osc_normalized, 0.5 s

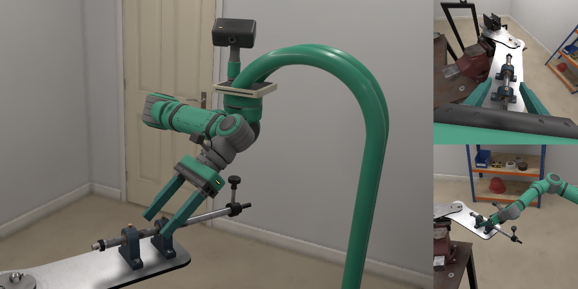R -64 770 1224, 37 64 -67, 87 -50 0, 78. Camera -532 1476 1694, 40 -86 -31, -90 -44 5

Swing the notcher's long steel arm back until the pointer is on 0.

[0.004, 0.002, -0.121, 0.000, 0.000, 0.000, -0.16]
